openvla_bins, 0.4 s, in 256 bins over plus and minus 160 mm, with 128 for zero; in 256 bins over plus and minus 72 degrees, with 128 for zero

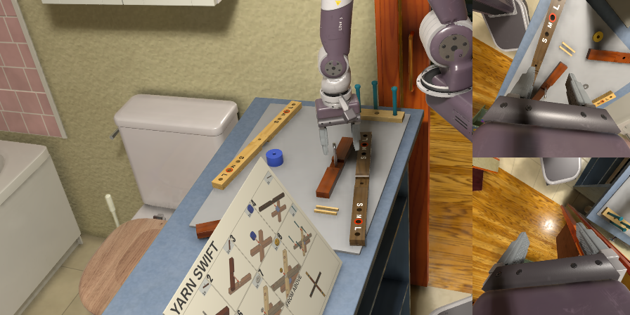R 703 -392 1712, 16 81 57, -94 30 -15, 94. L 245 -28 1557, 16 81 56, -99 14 8, 62. Base. Camera 1078, -16 -81 -57

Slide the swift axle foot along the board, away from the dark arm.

128 128 129 128 128 128 255 137 103 199 131 145 141 149 128 128 128
